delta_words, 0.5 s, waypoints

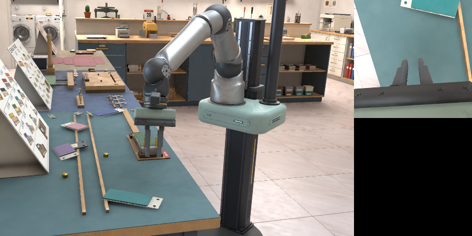R -51 403 1041, -1 95 -31, -99 -5 -11, 20. Camera 471, 1 28 96, 100 -4 0

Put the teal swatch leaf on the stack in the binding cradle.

R right 17 down 23 near 158 tipnear 21 cw 9 tipright 3 close 20
